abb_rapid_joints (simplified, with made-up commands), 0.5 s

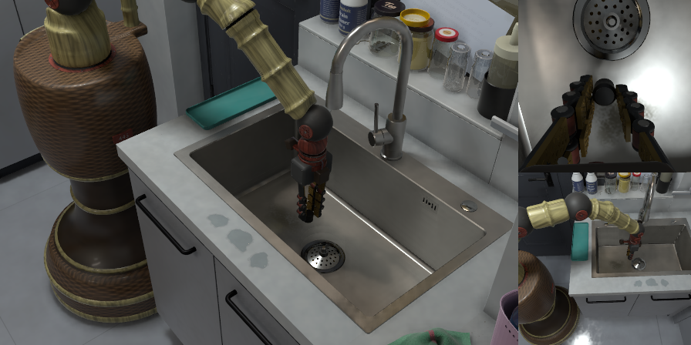R joints -19 54 26 56 1 45 20, 714 240 671, -2 0 -100, -1 -100 0, 26. Torso joints 165. Base. Camera 1548 -553 1793, -60 46 -65, 62 78 -2
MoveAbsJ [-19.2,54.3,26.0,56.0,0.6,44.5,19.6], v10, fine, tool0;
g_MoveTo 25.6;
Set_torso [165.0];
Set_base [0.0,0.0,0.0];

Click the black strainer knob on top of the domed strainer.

MoveAbsJ [-16.4,69.0,17.5,41.0,0.2,52.7,17.1], v200, fine, tool0;
g_MoveTo 0.0;
